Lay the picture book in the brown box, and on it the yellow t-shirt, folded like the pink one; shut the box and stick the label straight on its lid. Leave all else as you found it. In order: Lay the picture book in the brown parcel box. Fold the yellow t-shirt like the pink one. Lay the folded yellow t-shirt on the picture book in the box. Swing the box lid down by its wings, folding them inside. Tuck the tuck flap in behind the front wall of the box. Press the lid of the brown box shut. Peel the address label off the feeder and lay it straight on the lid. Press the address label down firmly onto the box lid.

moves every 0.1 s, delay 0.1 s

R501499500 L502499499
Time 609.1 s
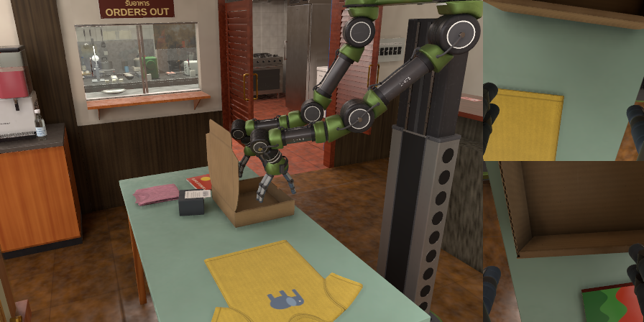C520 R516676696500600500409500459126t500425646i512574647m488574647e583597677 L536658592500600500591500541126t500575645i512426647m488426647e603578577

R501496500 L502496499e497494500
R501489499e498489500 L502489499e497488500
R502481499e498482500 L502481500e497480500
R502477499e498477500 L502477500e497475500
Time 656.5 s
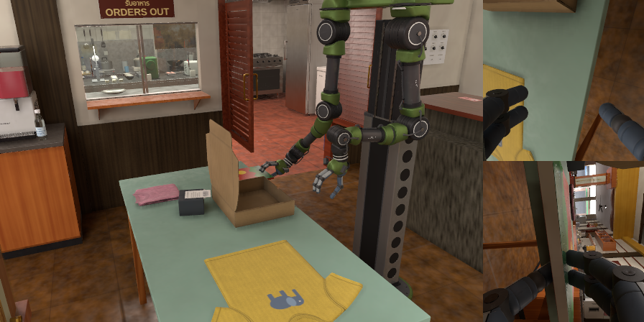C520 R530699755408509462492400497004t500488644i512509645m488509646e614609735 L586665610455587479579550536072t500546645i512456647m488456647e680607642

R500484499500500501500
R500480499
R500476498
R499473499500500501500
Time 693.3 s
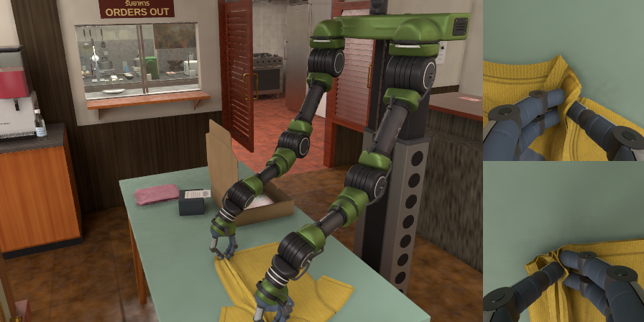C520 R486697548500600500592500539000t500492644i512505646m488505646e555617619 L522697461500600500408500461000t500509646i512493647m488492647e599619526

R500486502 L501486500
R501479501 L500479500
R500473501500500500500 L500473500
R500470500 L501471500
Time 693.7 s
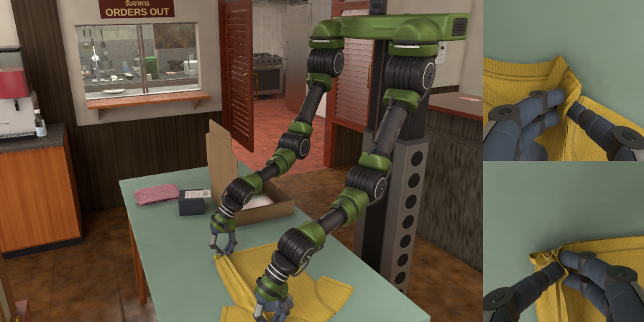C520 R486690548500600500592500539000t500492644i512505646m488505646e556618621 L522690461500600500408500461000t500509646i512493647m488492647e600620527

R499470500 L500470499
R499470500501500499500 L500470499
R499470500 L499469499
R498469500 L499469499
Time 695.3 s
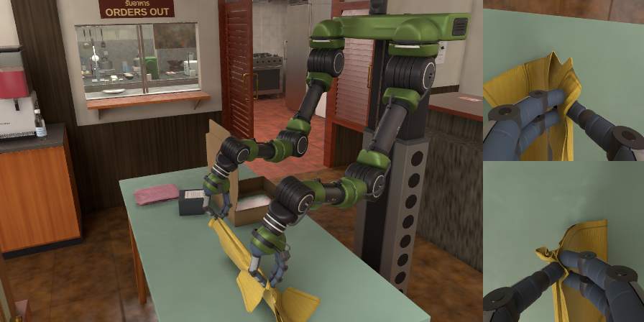C520 R482654545501600501592499539000t500492644i512505646m488505646e553614617 L519654457500600500408500462000t500509646i512493647m488492647e597616524

L501498501
hold
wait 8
R500495501 L500494501
R500490500 L499489500
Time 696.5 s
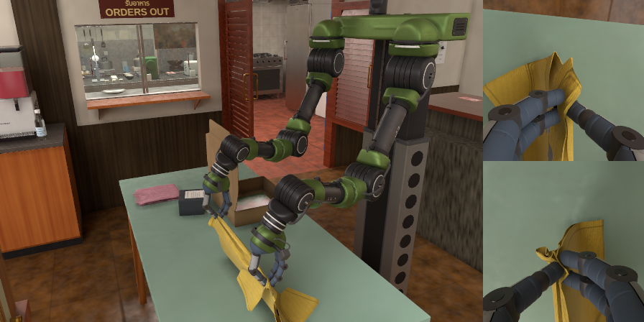C520 R482654545501600501592499539000t500492644i512505646m488505646e553614617 L519654457500600500408500462000t500509646i512493647m488492647e596616523

R499484499 L498483499
R498480499500501501500 L498479498
R497476499 L497475498
R497473499 L497472497
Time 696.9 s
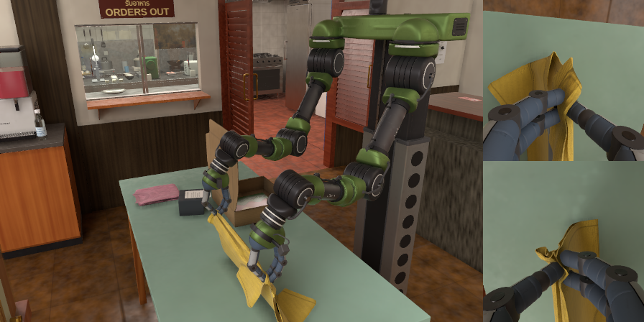C520 R482649544500600501592499538000t500492644i512505646m488505646e552612616 L518649456500600500408500462000t500509646i512493647m488492647e595614522

R496471498499500500500 L496471497
R496470498 L496470497500499500500
R496471498 L496470497
R496471498 L495470497
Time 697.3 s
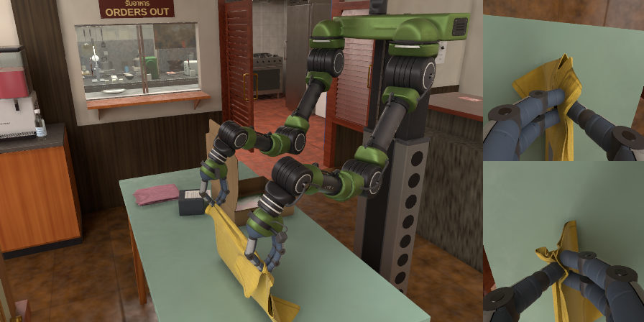C520 R480638543500600500592500538000t500492644i512505646m488505646e549609613 L517638455500600500408500461000t500509646i512493647m488492647e592611519

R496471498 L495470497
R495471497 L495470497
R495470497 L495470497
R495471497 L495470497
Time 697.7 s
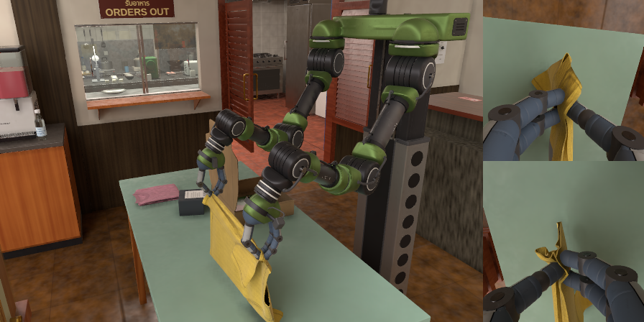C520 R479630542500600500592500538000t500492644i512505646m488505646e547605610 L515630454500600500408500461000t500509646i512493647m488492647e589606516

R495471498 L495471497
R494471498 L495471497
R494473498 L495473497
R495475498 L495474497
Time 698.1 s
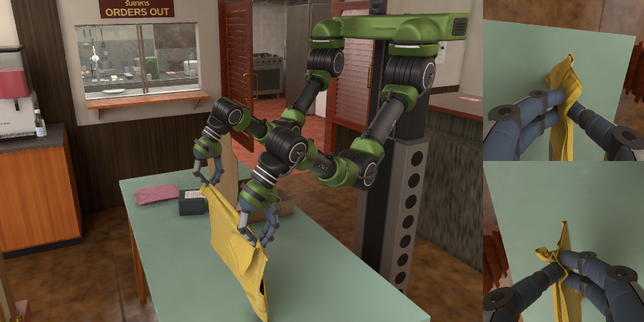C520 R476619540500600500592500538000t500492644i512505646m488505646e544599607 L513619452500600500408500461000t500509646i512493647m488492647e585601513

R496480499 L496479498
R497483499 L497483499
R498490501 L498489500
R499494501
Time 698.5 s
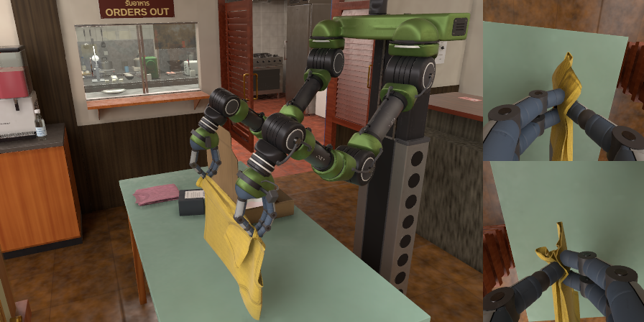C520 R475613539500600500592500538000t500492644i512505646m488505646e542595605 L511613451500600500408500461000t500509646i512493647m488492647e583597511

hold
R501499502
hold
hold
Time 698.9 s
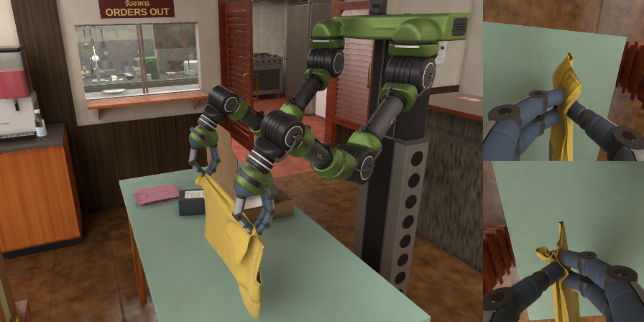C520 R475613539500600500592500538000t500492644i512505646m488505646e542595605 L511613451500600500408500461000t500509646i512493647m488492647e583597511

hold
hold
hold
hold
hold
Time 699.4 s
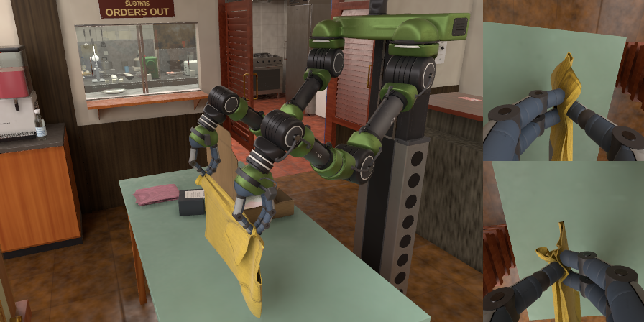C520 R475613539500600500592500538000t500492644i512505646m488505646e542595605 L511613451500600500408500461000t500509646i512493647m488492647e583597511

hold
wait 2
R502502503500500501500 L503502502
R504506503 L505506503
R507511504 L508510504
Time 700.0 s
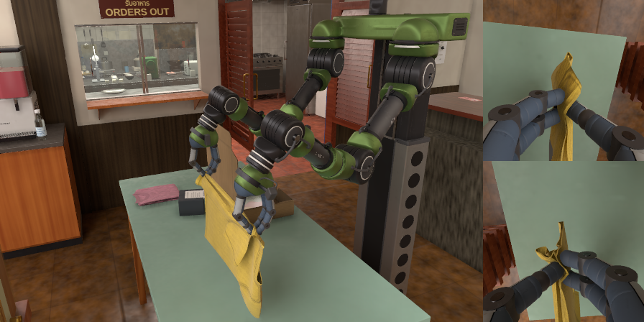C520 R475613539500600500592500538000t500492644i512505646m488505646e542596605 L511613451500600500408500461000t500509646i512493647m488492647e583598511

R508513505 L509513505500501500500
R510516506 L511516505
R511518507 L512518506
R513519508500500501500 L514519507500500501500
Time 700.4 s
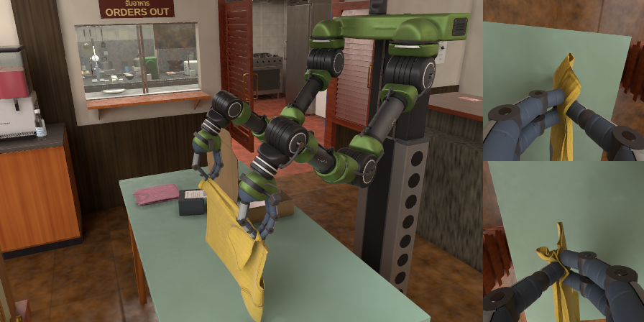C520 R478619540499600500592501538000t500492644i512505646m488505646e545601607 L515619452500600500408500462000t500509646i512493647m488492647e586602513

R514519508499500502500 L515518508499500502500
R516518509499500503500 L517517508499500503500
R517517509499500503500 L517516509499500503500
R517516509499500503500 L517516509499500503500
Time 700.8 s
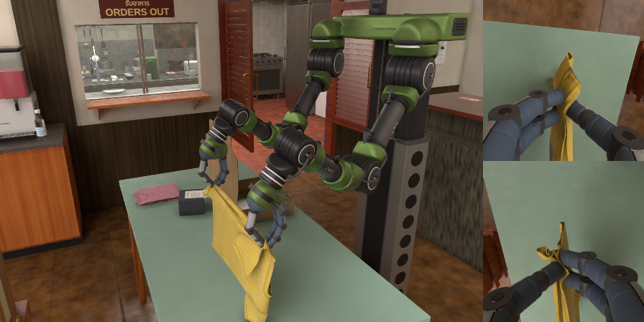C520 R482625542497600499592503538000t500492644i512505646m488505646e550608611 L519625454498600499408498462000t500509646i512493647m488492647e592610517

R517517509 L517516509
R517517509499500502500 L518516509499500502500
R517516509 L518516509499500502500
R518516509499500502500 L518516509
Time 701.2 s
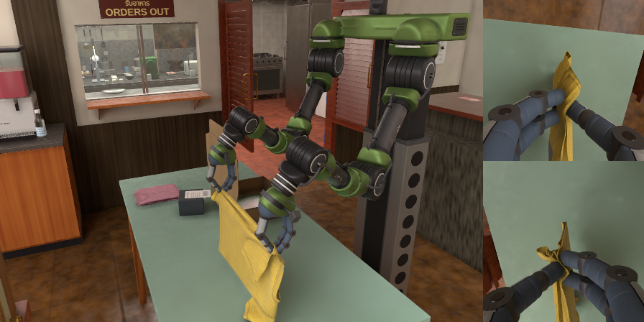C520 R488631545494600498592506538000t500492644i512505646m488505646e556614616 L525631457495600498408495462000t500509646i512493647m488492647e598616521

R518515509 L518515509499500502500
R518516510499500502500 L518515509
R518516510 L518515509499500501500
R518516510 L518515508499500501500
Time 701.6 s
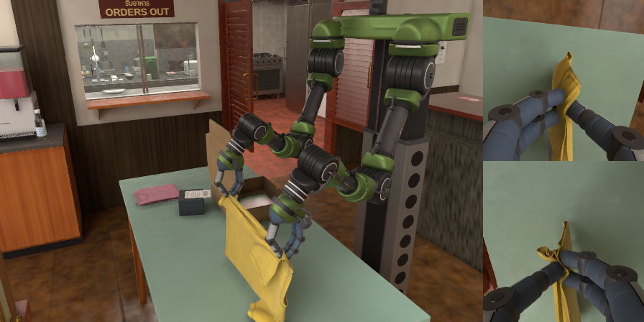C520 R495638548492600497592509538000t500492644i512505646m488505646e561620621 L531637460493600497408492462000t500509646i512493647m488492647e604621526

R517515509499500501500 L518515508499500501500
R517516509499500502500 L518515509499500502500
R518516509 L518515509
R518516509 L518515509
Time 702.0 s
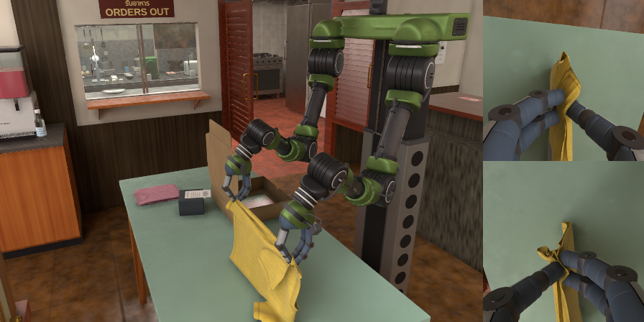C520 R500643550490599496592511538000t500492644i512505646m488505646e566624626 L537643463491600496408490462000t500509646i512493647m488492647e610626531

R518515510500500501500 L518515509499500501500
R518516509 L518516509
R518515509499500502500 L518515509499500502500
R517516509 L518515509
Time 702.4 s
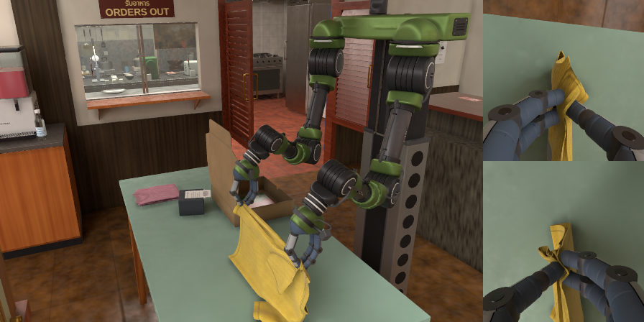C520 R506649553489599495592512538000t500492644i512505646m488505646e571628631 L543649465490599495408489462000t500509645i512493647m488492647e616630536

R517515510 L518515509
R517515509500501501500 L517514508500500501500
R515513508 L515513507
R513511507499500501500 L513510506499500501500
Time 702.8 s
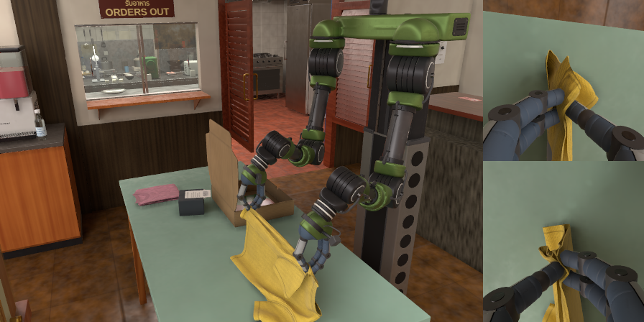C520 R511654555488599495592513538000t500492644i512505646m488505646e576631636 L548653467488599495408487462000t500509645i512493647m488492647e621632541

R509508505 L510508505
R506505504 L506504504
hold
R501500502
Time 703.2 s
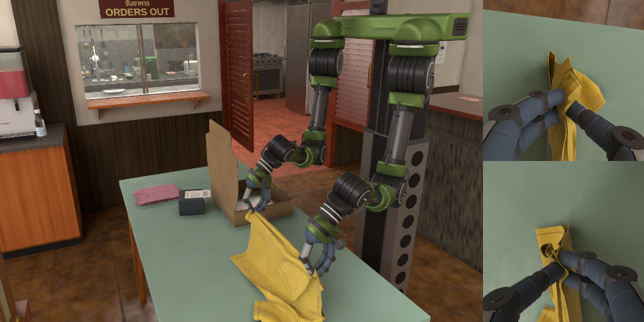C520 R514656557487599494591514538000t500492644i512505646m488505646e578632638 L551656469488599494408486462000t500509645i512493647m488492647e623633544

L501499500
hold
hold
hold
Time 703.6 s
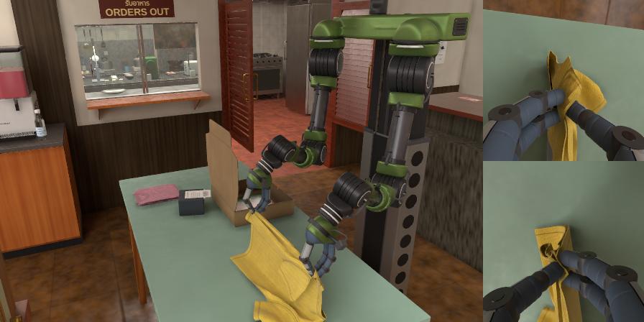C520 R514657557487599494591514538000t500492644i512505646m488505646e578632638 L551656469488599494408487462000t500509645i512493647m488492647e623633544

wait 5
R503501503500500501500 L503501502500500501500
R506504504 L505504504
R509508505499500502500 L509507505499500502500
R511510506499500503500 L511509506499500503500
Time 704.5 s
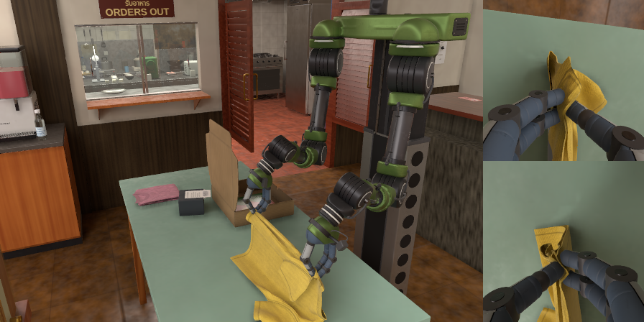C520 R515657557486599494591515538000t500492644i512505646m488505646e579633640 L552657469487599494409486462000t500509645i512493647m488492647e624634545

R513512507499500503500 L513512507498500503500
R515513508499500503500 L515513507498500503500
R515514508498500503500 L515515508498500504500
R515515508498500504500 L516515508498500504500
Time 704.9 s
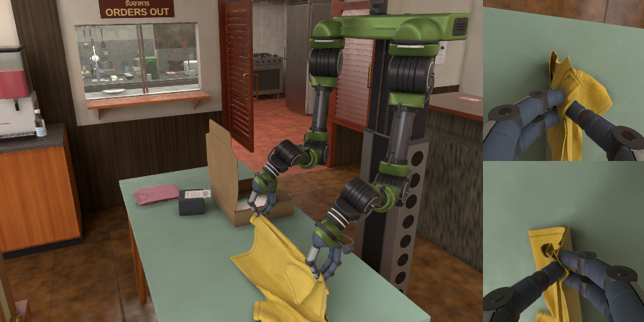C520 R520662559483598493591519538000t500492644i512505646m488505646e583634645 L556661471483598493409482462000t500509645i512493647m488492647e629635551

R516515508498500504500 L515515508498500504500
R516515508498500504500 L516514507498500504500
R516515508498500504500 L516514507499500504500
R516515508498500504500 L516514507498500504500
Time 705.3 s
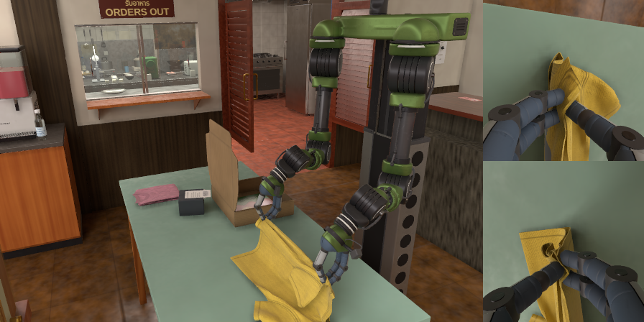C520 R525667561478597490590524537000t500492644i512505646m488505646e587636652 L562667473479597491410477463000t500509645i512493647m488492647e634637557

R515515508499500504500 L516514508498500504500
R515514509499500504500 L516515508498500504500
R515514508498500504500 L516514508498500504500
R516515508498500504500 L516515507498500504500
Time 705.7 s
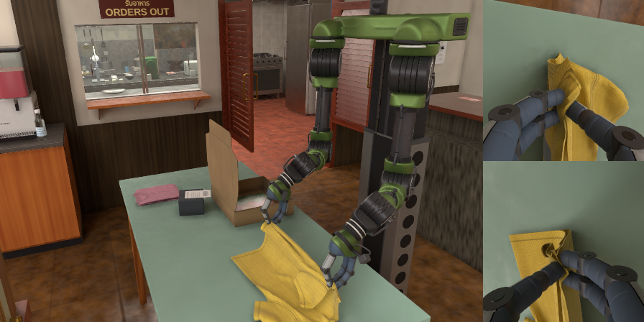C520 R530672564474596489588529537000t500492644i512505646m488505646e590637658 L567672476474596489411472463000t500509645i512493647m488492647e638637564

R516515508498500504500 L516515508498500504500
R517515508498500504500 L516514507498500505500
R516514508498500504500 L516514508498500505500
R517514509498500505500 L516514508497499505500
